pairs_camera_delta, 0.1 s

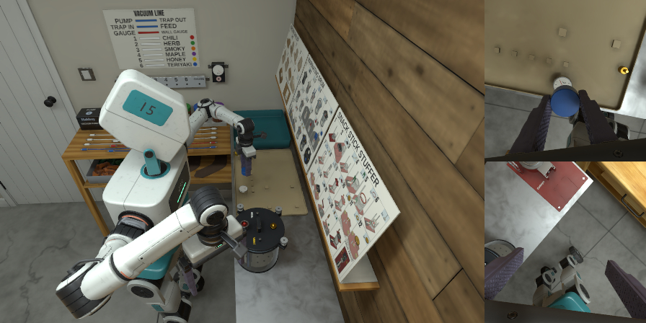R -62 281 746, 1 76 65, -81 39 -44, 128. L 18 42 1443, 1 75 66, 39 61 -69, 43. Base. Camera 1997, -1 -75 -66

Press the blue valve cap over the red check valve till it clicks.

R: position x=+0 y=+1 z=+0 rotation rx=+0.1 ry=+0.0 rz=+0.0 | L: position x=+1 y=+8 z=-50 rotation rx=-0.2 ry=+0.0 rz=+0.2 grip=-10 | base forward=+0 left=+0 turn_left=+0.0
